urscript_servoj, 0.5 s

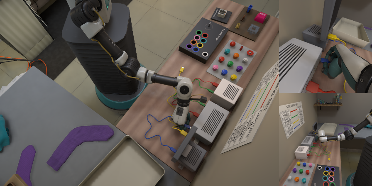R joints 35 22 59 -28 -84 118, 530 -562 31, 36 -25 -90, -49 -87 5, 4, tips 16 33 106, 19 60 109, 7 45 63, -10 43 56, -22 42 51. Torso joints 309. Base. Camera 397 -821 1012, -12 40 -91, 99 10 -9
servoj([0.6114, 0.3774, 1.0246, -0.4838, -1.4613, 2.0651])
rq_move(245)
set_thumb([0.016, 0.033, 0.106])
set_index([0.019, 0.060, 0.109])
set_middle([0.007, 0.045, 0.063])
set_ring([-0.010, 0.043, 0.056])
set_little([-0.022, 0.042, 0.051])
set_torso([0.309])
set_base([0.000, 0.000, 0.0000])

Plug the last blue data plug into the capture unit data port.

servoj([0.6475, 0.3709, 0.9649, -0.5023, -1.4359, 2.0868])
rq_move(255)
set_thumb([0.020, 0.051, 0.097])
set_index([0.022, 0.041, 0.097])
set_middle([0.007, 0.044, 0.063])
set_ring([-0.010, 0.044, 0.055])
set_little([-0.021, 0.042, 0.051])
set_base([0.000, 0.000, 0.0001])
